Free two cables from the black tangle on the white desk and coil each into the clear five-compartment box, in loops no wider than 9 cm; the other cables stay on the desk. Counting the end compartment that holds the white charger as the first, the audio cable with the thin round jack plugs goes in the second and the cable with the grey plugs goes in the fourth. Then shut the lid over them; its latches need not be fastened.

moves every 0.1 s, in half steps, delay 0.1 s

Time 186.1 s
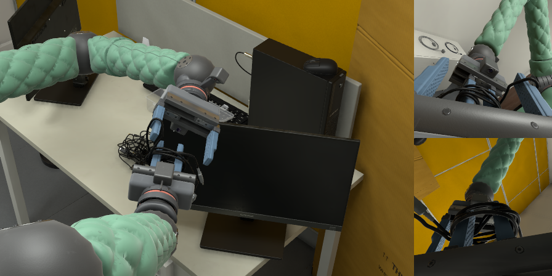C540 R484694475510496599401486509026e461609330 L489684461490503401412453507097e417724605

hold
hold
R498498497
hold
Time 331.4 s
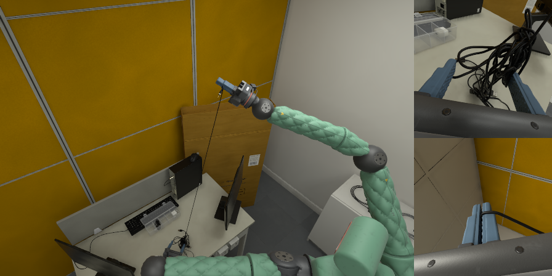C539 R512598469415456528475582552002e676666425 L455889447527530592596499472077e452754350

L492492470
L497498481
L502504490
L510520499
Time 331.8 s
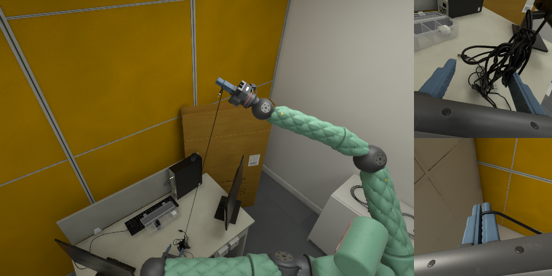C539 R512599469415456528475582552002e676666425 L453888441526530592596499473077e452752348

R504494496 L517536504
L522550507e496544568
L521552505e499544574
L515540502
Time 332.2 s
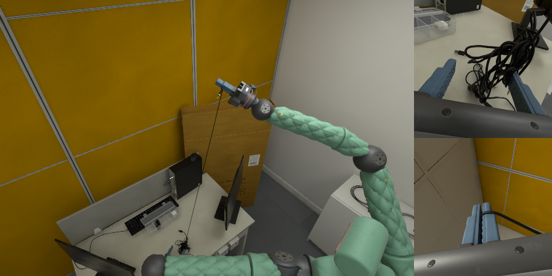C539 R511600469414456528475582551002e676666426 L457896442527529592596498472077e452758358

hold
hold
R512478492
L500506497
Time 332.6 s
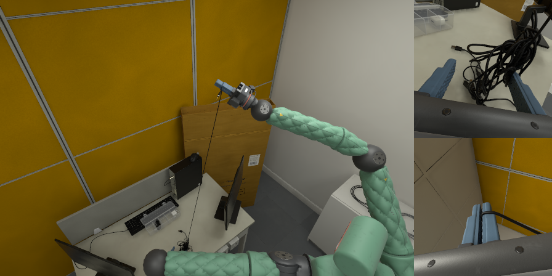C539 R511600469414456528475582551002e677666425 L458898443527528592596497473077e452760359

hold
hold
hold
hold
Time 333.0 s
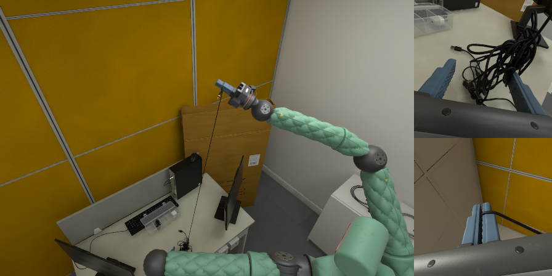C539 R512600469415456528475582551002e676666425 L458898443527528592596497473077e452760360

R510480496
hold
R510480496
hold
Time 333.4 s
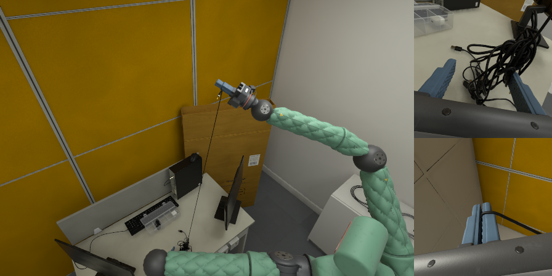C539 R511600469414456528475582551002e677666425 L458898443527528592596497473077e452760359

hold
hold
R509484498 L499506501
R507488496 L495504507
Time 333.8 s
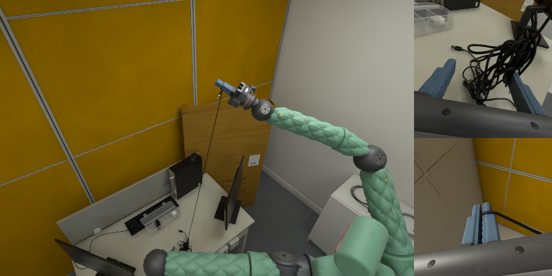C539 R511600469415456528475582551002e676666426 L458898442527528592596497473077e452760359

R509488495 L493502517
R510488496 L490500525
R512488495 L488498532
L487498536
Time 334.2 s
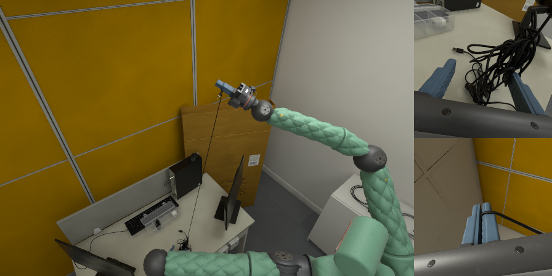C539 R512601469415456528475582551002e677667426 L456898447527529592596498472077e452760360

R510486493 L485496543
R510484493 L482494549
R513482494 L482492549
R513482494 L482490549
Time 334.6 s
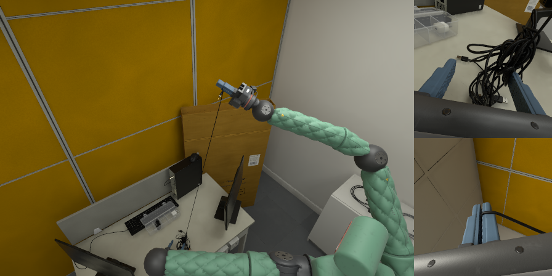C539 R513600469415456528475582551002e678666426 L454897455527529592596498472077e452761362

R513484494 L483492547
R510484493 L483492547
R510486493 L482494546
R510486493 L484494542
